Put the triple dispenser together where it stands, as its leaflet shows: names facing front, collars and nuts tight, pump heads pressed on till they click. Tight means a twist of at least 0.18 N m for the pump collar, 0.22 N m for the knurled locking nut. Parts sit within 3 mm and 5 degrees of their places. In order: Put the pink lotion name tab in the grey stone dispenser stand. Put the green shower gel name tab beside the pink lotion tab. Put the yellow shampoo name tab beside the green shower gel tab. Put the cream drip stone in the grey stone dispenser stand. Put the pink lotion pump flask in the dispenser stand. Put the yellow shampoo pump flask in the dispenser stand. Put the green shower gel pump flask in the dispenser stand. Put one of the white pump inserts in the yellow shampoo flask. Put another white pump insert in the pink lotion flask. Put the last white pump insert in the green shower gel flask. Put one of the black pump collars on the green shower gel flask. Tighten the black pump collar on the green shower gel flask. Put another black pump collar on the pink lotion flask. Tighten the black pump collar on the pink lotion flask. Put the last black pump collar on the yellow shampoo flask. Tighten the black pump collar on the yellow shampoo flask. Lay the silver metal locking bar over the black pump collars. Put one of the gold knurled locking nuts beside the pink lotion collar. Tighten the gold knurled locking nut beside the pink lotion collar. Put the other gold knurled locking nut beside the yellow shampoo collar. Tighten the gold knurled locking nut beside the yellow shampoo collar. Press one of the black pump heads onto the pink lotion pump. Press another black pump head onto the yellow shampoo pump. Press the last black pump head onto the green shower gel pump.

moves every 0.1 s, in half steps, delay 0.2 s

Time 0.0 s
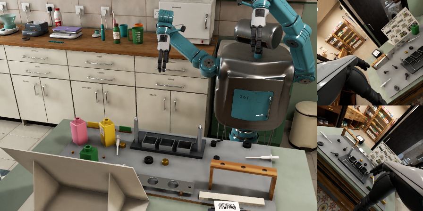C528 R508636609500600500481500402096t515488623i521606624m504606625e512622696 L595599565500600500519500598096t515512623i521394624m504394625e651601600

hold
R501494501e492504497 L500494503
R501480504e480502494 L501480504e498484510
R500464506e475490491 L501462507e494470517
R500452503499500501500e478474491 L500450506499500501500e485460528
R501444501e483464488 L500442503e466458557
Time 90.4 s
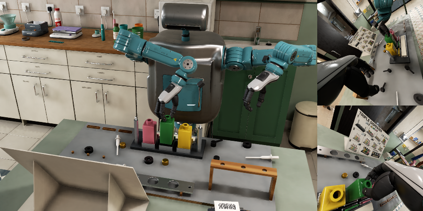C528 R510666539500600500414499449019t515531624i524565625m506564624e467603583 L590646524500600500586500551034t515478624i523429625m506429625e657619586

hold
hold
R500506502500500498500
R500512502498502499500
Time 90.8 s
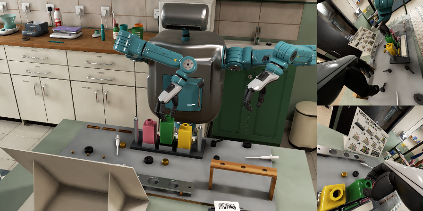C528 R510666539500600500414500449019t514531624i524564625m506564624e467603583 L590646524500600500586500551034t515478624i523429625m506429625e657619586

R500512502
R500510502498500500500
hold
R500502500
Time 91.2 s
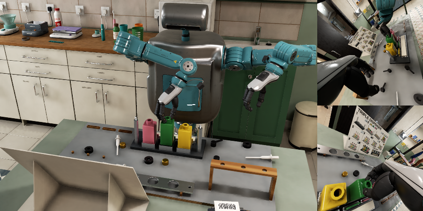C528 R510668540500600499414499450019t514531624i524564625m506564624e467604582 L590646524500600500586500551034t515478624i523429625m506429625e657619586

Rt503516495i498492498
hold
R500500500
R500508500
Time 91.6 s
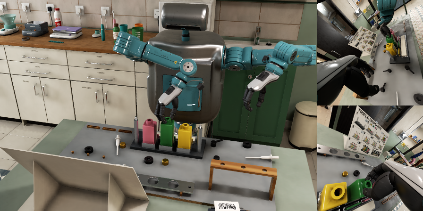C528 R510668540500600499414499450019t514531624i523565625m506564624e467604582 L590646524500600500586500551034t515478624i523429625m506429625e657619586

R500516500
R500520500
R500520500e500520492
R500512500
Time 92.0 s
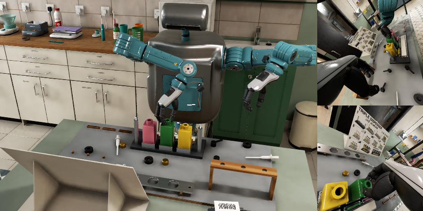C528 R510671540500600499414499450019t514531624i523565625m506564624e467606582 L590646524500600500586500551034t515478624i523429625m506429625e657619586

R500504500
hold
hold
hold
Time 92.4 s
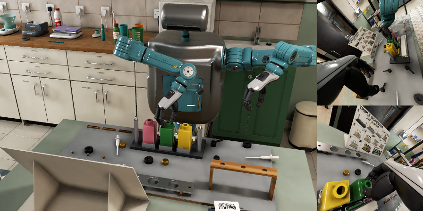C528 R510673540500600498414499450019t514531624i523565625m506564624e467608581 L590646524500600500586500551034t515478624i523429625m506429625e657619586

Lt500503501i500495501m500504498
Lt500514502i498483502m499517487
Lt500525501i494473501m499526469
Lt501527498i494475498m500522460
Lt500521497i494483496m501509469
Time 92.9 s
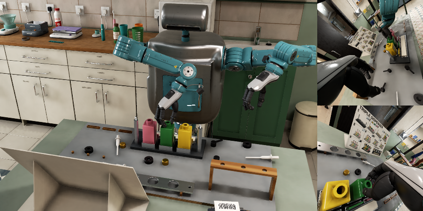C528 R510673540500600499414499450019t514531624i523565625m506564624e467608581 L590646524500600500586500551047t515491626i521411628m505447610e657619586

Lm501501481
Lt500505499
Lm500500496
Rt501512497i499493498m501495499 L502502500500498500500t500493501i500503501
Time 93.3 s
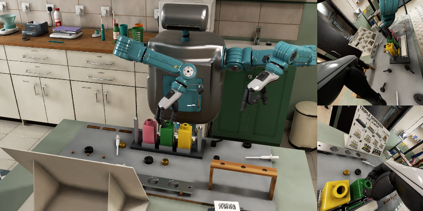C528 R510673540500600499414499450019t514531624i523565625m506564624e467608581 L590646524500600500586500551071t515512623i515395624m506456576e657619586

R500502500t500504499i500498499m500498499 L508512498503494503500t500489501i500509501
Rt500499500i500501500m499500500 L517526496508486508500t500488501i500511502
Rt500499500m499501500 L535552491516472514500t500488500i500512500
Rt500498500i500502500m500502500 L551578489524460521500t500488500i500512500
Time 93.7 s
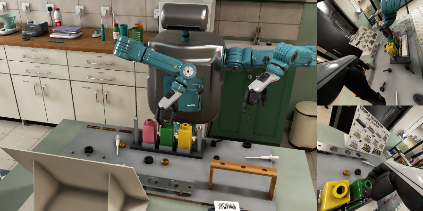C528 R510673540500600498414499450021t514530624i523566625m506565625e467608581 L592649524497600503583501555057t515502624i515404625m506456575e658621587

R500500500t500498500i500503500m500503500 L565596487526450528500t500488500i500511500
R500494500t500494500i500505500m500505500 L571606486527444532500t500487500i500512500
R500486500t501493500i500503500m501504500 L575610487526442537500t500489500i500512500
R500478500t501496500 L574610489522444538500t500491500i500512500
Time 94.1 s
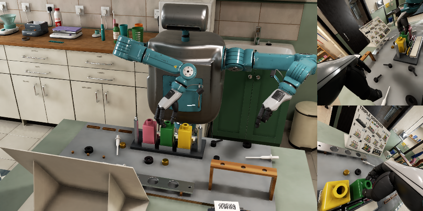C528 R510673540500600499414499450027t514527624i523569625m505568625e467607581 L604668522474595516559502581034t515487625i515418626m506456575e663634596

R494472501500496500500 L568602493516448537500t500491500i500511500e513530550
R483468504500490500500 L558588493512454532500t500493500i500506500e507514537
R462468512500478500500 L542564495508466523500t500497500i500504500e505502521
R439470520502466500500 L526538497505480513500t500499499i500504499
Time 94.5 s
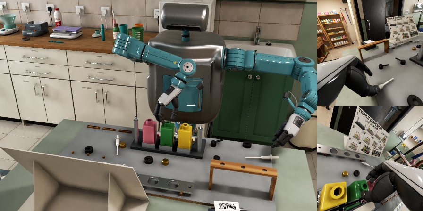C528 R509667540500600499415499447033t515522624i523571625m506571625e464604583 L617689520443581513523501597016t515476625i515432626m506457575e666641606

R416474526502454500500i500501500 L512518499501490506500t501491498i501511497m500500498
R401474532502444500500 Lt500499500i499500500m500500499
R393474536502438500500e351504594 L498500500500500498500m500500501
R392474536500436500500e358518613 Li499495501m500500501
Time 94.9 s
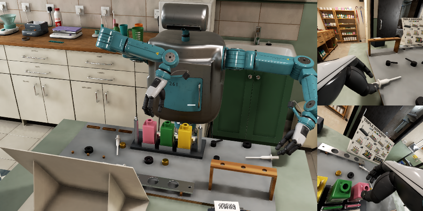C528 R492661545501600499437500422034t515522624i523571625m506571625e440601593 L621694519437577508513500599008t516470623i516439624m506457573e666641608

R392476536500438500500e369536626
R390476537502438500500e386552636 Li500499500
R390474537502438500500
R390474537500438500500
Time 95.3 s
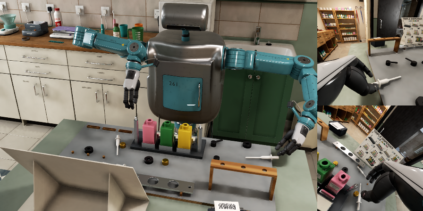C528 R469655553501600500480500402034t515522624i523571625m506571625e412608619 L621694519437577508513500599013t515473624i515434625m506457574e666641608

R389474535500436502500
R392474532500438502500
R404478529500444500500
R420482527500452500500
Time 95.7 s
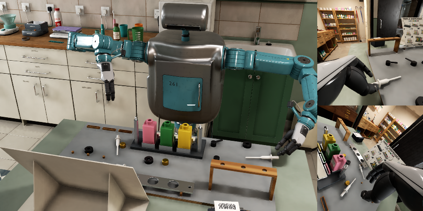C528 R445649560501600500526500403034t515522624i523572625m506571625e401621643 L621694519437578508513500599013t515473624i515434625m506457574e666641608

R443488519500466502500
R466492511500480502500
R485496504500490502500
hold
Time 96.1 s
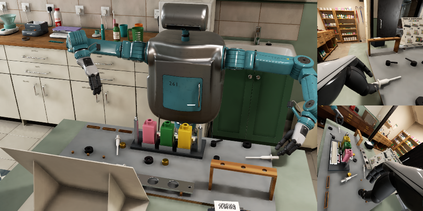C528 R432646565501600500550500413034t515522624i523572625m506571625e400624649 L621694519437578508513500599013t515473624i515434625m506457574e666641608

hold
hold
L498506500
L496514499
L493526498
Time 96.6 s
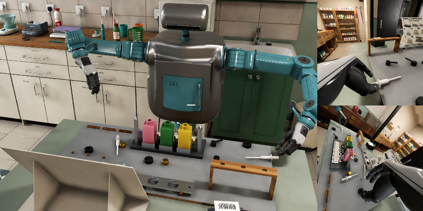C528 R431646565500600500551500414034t515522624i523572625m506571625e400624649 L621694519437578508513500599013t515473624i515434625m506457574e666641608

L493532498
L494528500500502500500
L496518499
L498508499
